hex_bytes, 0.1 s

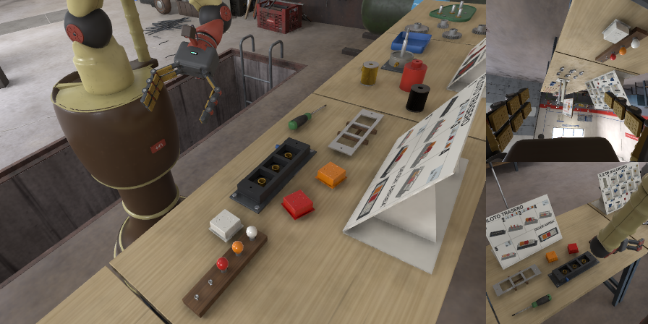R -190 371 616, -37 50 -79, 93 15 -34, 132. Base. Camera 628, -5 65 76, 100 8 0

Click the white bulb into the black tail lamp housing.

8058047F4800800800000800800800
